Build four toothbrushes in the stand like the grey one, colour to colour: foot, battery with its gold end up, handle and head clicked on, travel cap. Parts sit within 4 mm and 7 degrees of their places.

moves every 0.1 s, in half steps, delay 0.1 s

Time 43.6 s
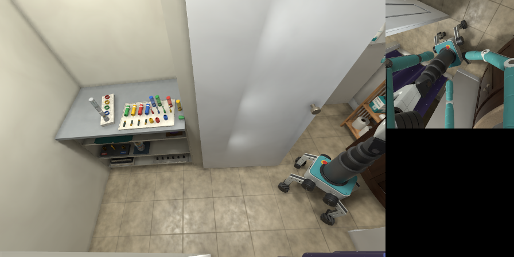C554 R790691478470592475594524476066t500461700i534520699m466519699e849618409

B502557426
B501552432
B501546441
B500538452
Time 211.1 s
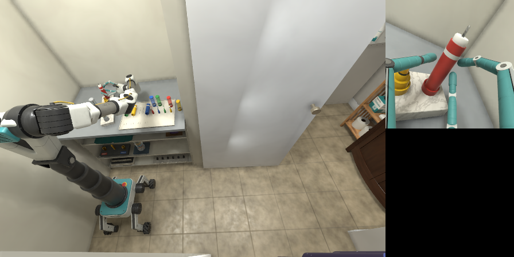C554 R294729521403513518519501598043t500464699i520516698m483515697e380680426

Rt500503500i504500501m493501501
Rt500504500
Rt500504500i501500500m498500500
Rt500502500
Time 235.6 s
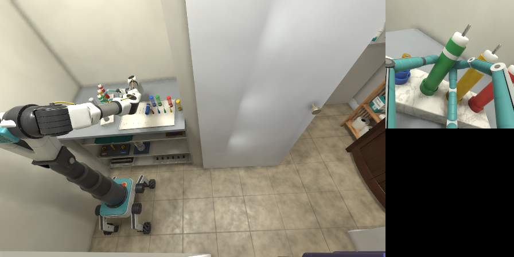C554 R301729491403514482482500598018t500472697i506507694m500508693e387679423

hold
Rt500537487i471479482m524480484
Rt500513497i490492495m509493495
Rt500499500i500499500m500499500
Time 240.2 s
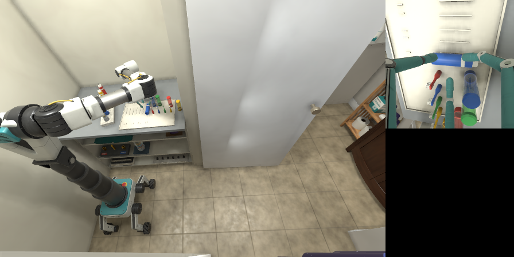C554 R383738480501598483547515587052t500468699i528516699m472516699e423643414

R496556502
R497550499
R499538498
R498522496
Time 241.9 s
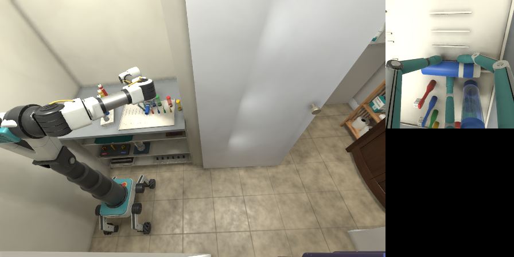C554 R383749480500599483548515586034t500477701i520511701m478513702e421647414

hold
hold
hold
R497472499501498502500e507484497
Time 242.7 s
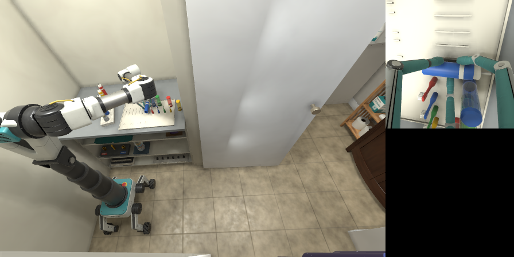C554 R381740481496599485541516590032t500480699i518511699m477515703e425642411

R454400485516438550500
R448410486516436552500
R442418486516436552500
R439426485519436553500
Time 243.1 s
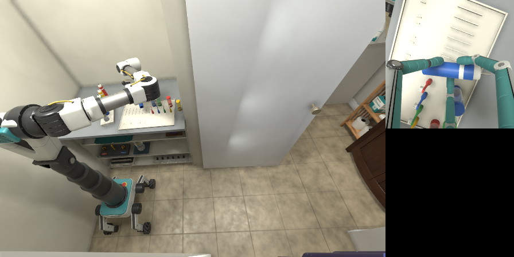C554 R374726479476596489509514599032t500481699i518511698m477515703e430638406

R436432484522436554500
R432440484525440557500
R428446486526442559500
R422452486529446560500
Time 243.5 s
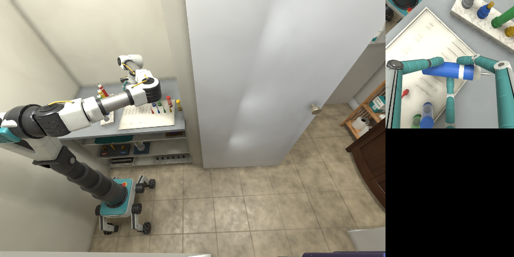C554 R362714477453587487471498596032t500481699i518511698m477514703e432638402

R416458487529448561500e491520509
R409466488532452562500e487528510
R401472489534458566500
R393484490534464568500
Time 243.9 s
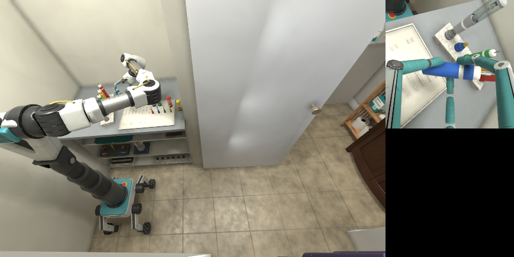C554 R345706475428567482448465578032t500481699i518511698m477514703e430643404

R380496492538470571500
R374516492539480568500
R371536489538488566500
R380560485534496557500e447602504
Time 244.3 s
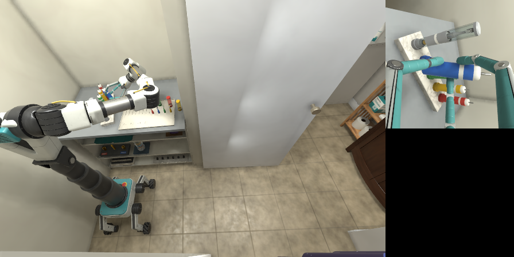C554 R328704473412542479454435561032t500481699i517511698m477514703e426652406

R394576483530500548500
R423576484522502530500
R450566485512502517500
R474542490
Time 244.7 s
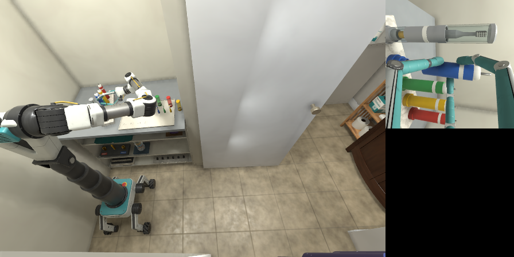C554 R309713472403519483475416548032t500480699i517511698m477514703e417669407

hold
hold
hold
hold
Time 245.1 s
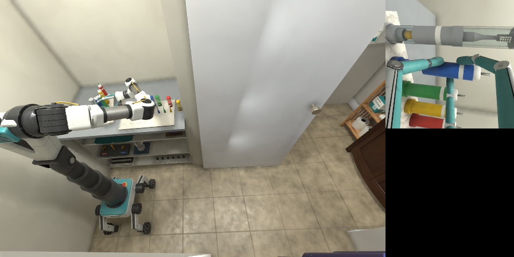C554 R306719471403516484478414546032t500480699i517511698m477514703e414673406

R500504496504500494500
R500510496506500493500
R500518496506500493500
R499524498
R499528498
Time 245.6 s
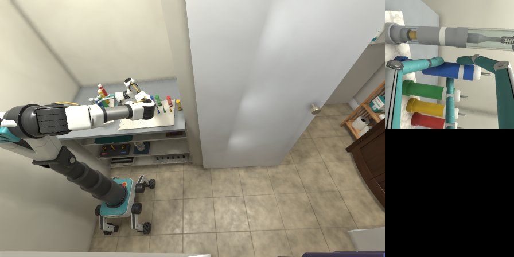C554 R307721471403519484475414544032t500480699i517511698m477514703e415672406

R497526499
R497522497
R497518497
hold
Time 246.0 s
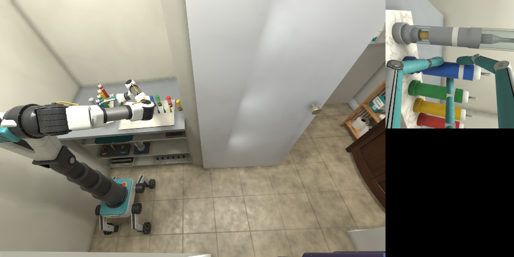C554 R307725471403520484475414544032t500480699i517511698m477514703e413674406

hold
R499500498
Re502494504
hold
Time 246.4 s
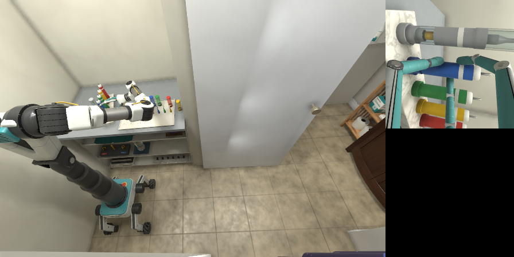C554 R307727471403520484475414544032t500481699i517511698m477514703e412675406

hold
hold
hold
R498502496
R499506498
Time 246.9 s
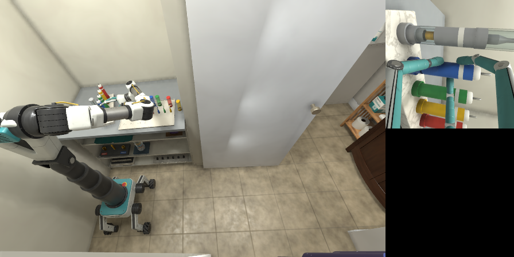C554 R307727471403520484475414544032t500481699i517511698m477514703e413675407

hold
hold
hold
hold
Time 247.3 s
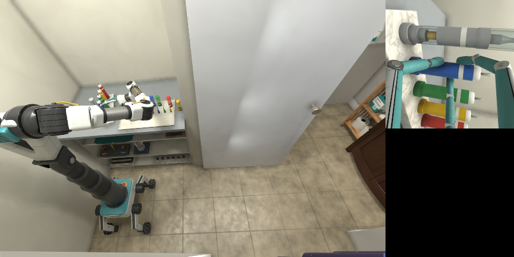C554 R307728471403520484475414544031t500481699i517511698m477515703e412675407

R497498497
Rt500498501i501500501m509494498
Rt500499500i500500501m500499500
Ri500501500m499500500
Rt500500499i500501499m498501499
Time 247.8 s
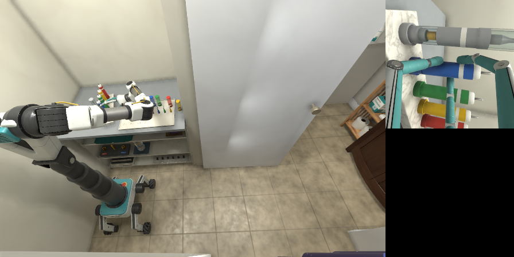C554 R307728471403520484475414544034t500480699i519511699m476515704e412675407

Rt500498500i502502499m499501499
Rt500497500m499501500
Rt500490501i508504501m494503499
Rt500490501i509504501m495502498
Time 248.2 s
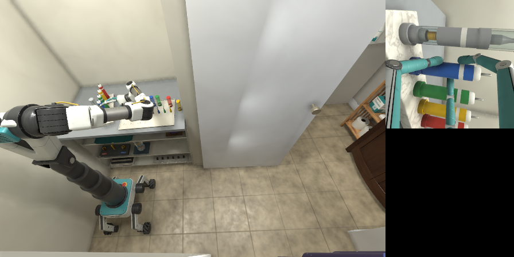C554 R307728471403520484475414544038t500478699i520512698m474517703e412675407

Ri506503501m498500497
hold
R506496499t500504500i497498500m506496499
R532490503t500505500i496498500
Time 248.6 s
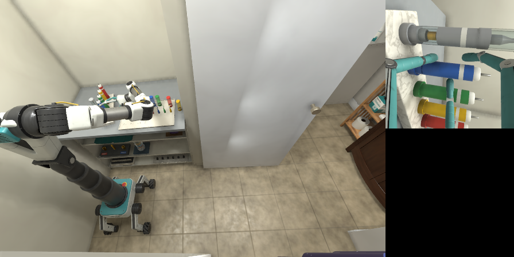C554 R307728471403520484475414544051t500469700i527516699m472517700e412675407

R560480508503500497500t500505500i496498500m505497500
R580454513507500482500t500503500i496498500m504497500
R583424516515498465500t500511497i487492496m514491495
R574396513523494444500t500501500i499499500m502499500e577376492
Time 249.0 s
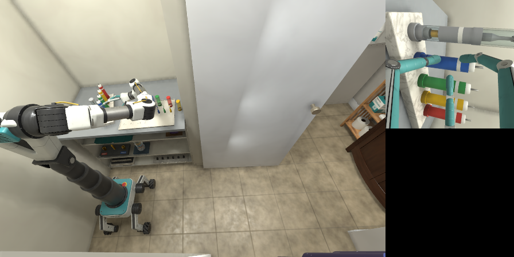C554 R318723473405528485468415541032t500477699i520512698m481511699e419668404

R555378506530492430500i502501501
R528370499531488421500m494504502
R499372492532486418500
R466380487529484417500
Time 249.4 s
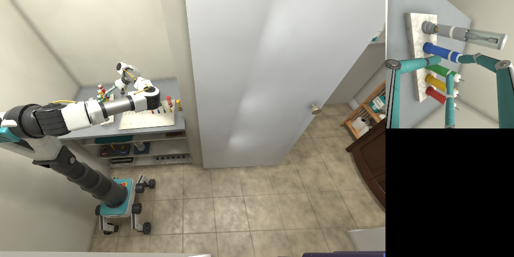C554 R326705473426566487433430524036t500475700i521512699m479512699e428647405

R438392488528484415500
R406416491526484416500e403426626
R389446497525484417500e362432644
R385496498521484423500e337446640
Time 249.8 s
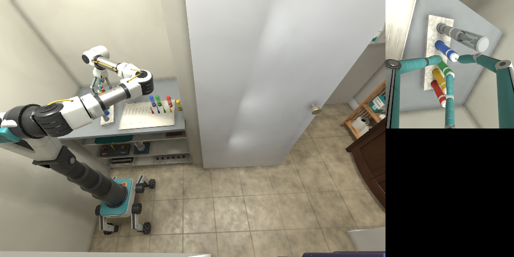C554 R317693472466594494406466508037t500475700i521512699m479513699e415635424

R396536498518484431500e336474614
R426562496511488451500e375502573
R456564493509492470500e423516538
R483548492
